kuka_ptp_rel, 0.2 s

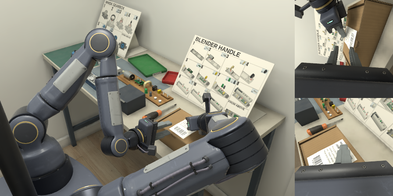R joints 18 54 32 91 19 17 92, 599 -3 95, 38 73 -56, 89 -46 0, 0. L joints -21 59 21 130 38 -95 61, 466 7 122, 98 0 -22, -22 -3 -97, 28. Torso joints 527. Base. Camera -49 -554 766, 50 66 -56, 78 -62 -3

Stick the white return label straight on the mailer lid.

R: PTP_REL {A1 2.22, A2 -1.40, A3 1.66, A4 4.14, A5 0.45, A6 -2.02, A7 -1.22}
L: PTP_REL {A1 6.16, A2 -11.64, A3 4.19, A4 8.13, A5 0.52, A6 8.13, A7 2.39}
L: GRIP(68.2)
